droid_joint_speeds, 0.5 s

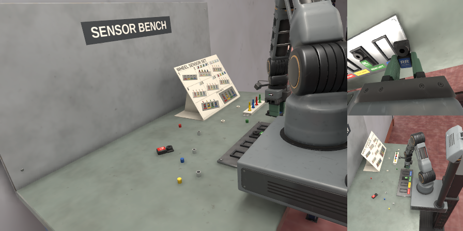R joints 60 33 123 -1 23 -47, 243 -323 71, 0 -1 -100, -22 -98 1, 29. Torso joints 545. Base. Camera -22 609 435, 63 -70 -34, -77 -62 -13

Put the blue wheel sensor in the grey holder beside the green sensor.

[-0.17, 0.03, 0.22, 0.02, -0.25, -0.20, 1.00, 0.000, 0.000, 0.000, 0.000]
